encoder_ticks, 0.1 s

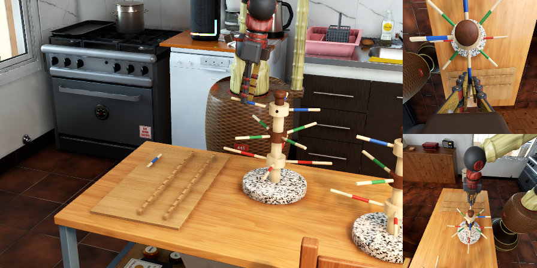R joints -10 8 25 82 -8 67 -69, 600 69 299, -1 -14 -99, 99 -12 0, 8. Torso joints 177. Base. Camera 2093 287 795, -90 -21 -38, -23 97 0
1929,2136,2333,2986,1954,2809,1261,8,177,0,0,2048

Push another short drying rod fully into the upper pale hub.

1926,2137,2332,2985,1954,2810,1262,7,177,0,0,2048
